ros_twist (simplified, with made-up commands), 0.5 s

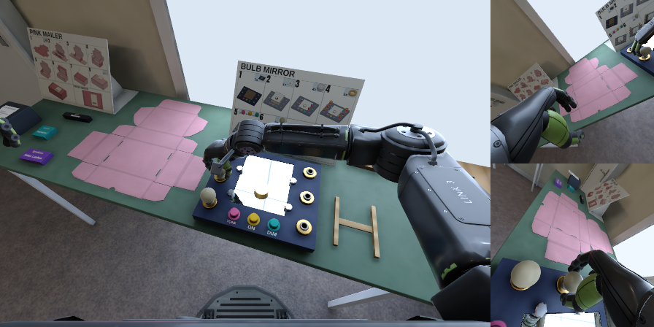R 482 83 86, 0 0 -100, 59 80 0, 47, tips 16 17 124, 24 77 125, 7 81 126, -10 41 66, -21 40 59. L 361 485 309, 1 -1 -100, -98 19 -1, 45, tips 15 -16 125, 24 -77 125, 6 -77 125, -10 -40 66, -22 -39 59. Base. Head 0 52. Camera 97 4 611, 62 0 -79, 0 -100 0

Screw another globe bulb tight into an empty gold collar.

right_twist: {linear: {x: 0.011, y: 0.008, z: 0.001}, angular: {x: 0.00, y: 0.00, z: 0.00}}
right_gripper: {position: 0.041}
right_thumb: {thumb_x: -0.001, thumb_y: 0.006, thumb_z: -0.002}
right_index: {index_x: 0.001, index_y: -0.004, index_z: 0.001}
right_middle: {middle_x: 0.000, middle_y: 0.000, middle_z: 0.001}
right_ring: {ring_x: 0.000, ring_y: 0.000, ring_z: 0.000}
right_little: {little_x: 0.000, little_y: 0.000, little_z: 0.000}
left_twist: {linear: {x: -0.001, y: -0.002, z: 0.001}, angular: {x: 0.00, y: 0.00, z: 0.00}}
left_gripper: {position: 0.045}
left_thumb: {thumb_x: 0.000, thumb_y: 0.000, thumb_z: 0.000}
left_index: {index_x: 0.000, index_y: 0.000, index_z: 0.000}
left_middle: {middle_x: 0.000, middle_y: 0.000, middle_z: 0.000}
left_ring: {ring_x: 0.000, ring_y: 0.000, ring_z: 0.000}
left_little: {little_x: 0.000, little_y: 0.000, little_z: 0.000}
cmd_vel: {linear: {x: 0.000, y: -0.001}, angular: {z: -0.001}}
head: {pan: 0.00, tilt: 0.00}
